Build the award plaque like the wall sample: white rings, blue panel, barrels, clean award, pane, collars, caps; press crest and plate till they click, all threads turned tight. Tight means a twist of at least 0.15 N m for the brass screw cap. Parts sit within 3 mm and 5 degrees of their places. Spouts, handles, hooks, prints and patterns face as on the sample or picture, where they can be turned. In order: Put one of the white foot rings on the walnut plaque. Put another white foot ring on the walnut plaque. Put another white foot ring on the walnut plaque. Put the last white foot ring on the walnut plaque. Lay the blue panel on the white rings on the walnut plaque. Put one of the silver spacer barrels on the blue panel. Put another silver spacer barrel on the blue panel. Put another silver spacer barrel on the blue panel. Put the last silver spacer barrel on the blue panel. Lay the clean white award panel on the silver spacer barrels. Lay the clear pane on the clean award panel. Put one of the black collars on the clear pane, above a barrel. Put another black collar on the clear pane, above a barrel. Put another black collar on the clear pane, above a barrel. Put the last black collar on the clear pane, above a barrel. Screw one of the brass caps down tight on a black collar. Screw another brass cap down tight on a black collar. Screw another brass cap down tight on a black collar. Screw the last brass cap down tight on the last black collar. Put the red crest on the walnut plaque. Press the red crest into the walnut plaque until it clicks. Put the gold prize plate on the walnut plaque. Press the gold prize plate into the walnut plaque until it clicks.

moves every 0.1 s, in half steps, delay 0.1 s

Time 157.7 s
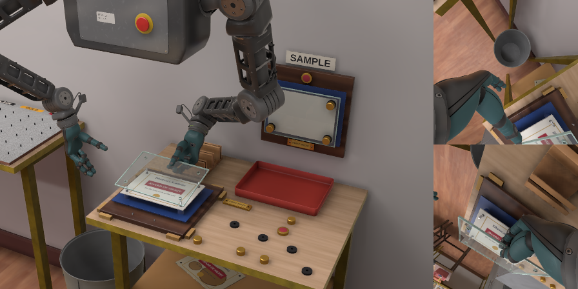C529 R468728639455504411499600505000t514540624i524552625m505552625r490543556e531660611 L410730650579549463545413479096t515512623i524394624m506394625r490459566e332621621

hold
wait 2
R497498502497498500500
R495498504494498499500
R494500505494496499500
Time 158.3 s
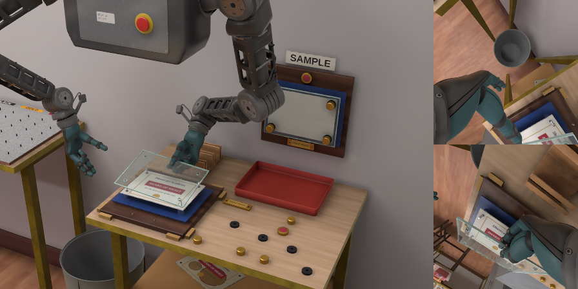C529 R468728639455503411499600504000t514540624i525552625m505552625r490543556e531660611 L410730650579549463545413479096t515512623i524394624m506394625r490459566e332621621

R497504502496498498500
hold
hold
hold
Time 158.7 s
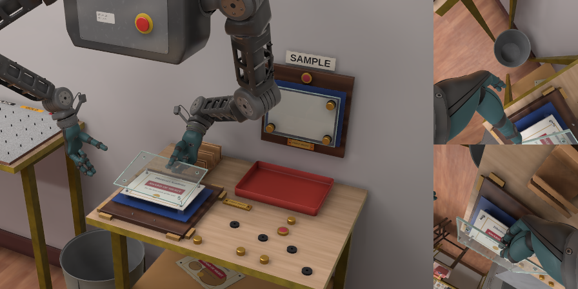C529 R467728640457502410500600502000t514540624i525552625m505552625r490543556e529659613 L410730650579549463545413479096t515512623i524394624m506394625r490459566e332621621

R500500500
hold
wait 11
Rt506539477i494482491
hold
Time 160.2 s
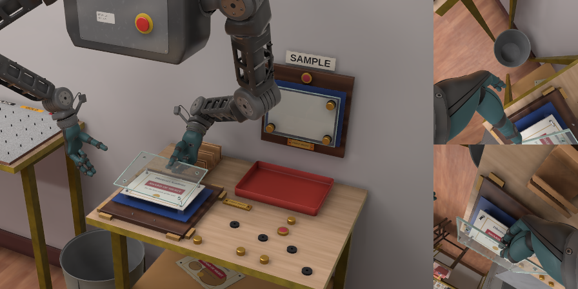C529 R467728640457502410500600502000t514540624i525552625m505552625r490543556e529659613 L410730650579549463545413479096t515512623i524394624m506394625r490459566e332621621

hold
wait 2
R503498498497500500500
R505496496496500498500
R505498496496500495500
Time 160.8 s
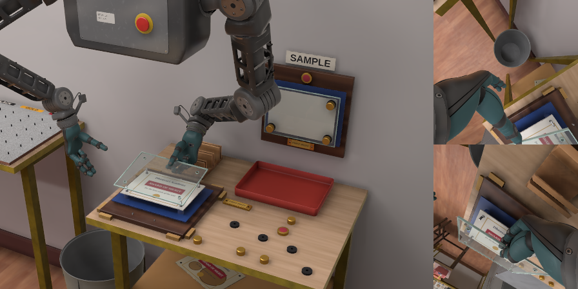C529 R467728640457502410500600502000t515540624i524552625m505552625r490543556e529659613 L410730650579549463545413479096t515512623i524394624m506394625r490459566e332621621

R503502498498500497500
hold
hold
hold
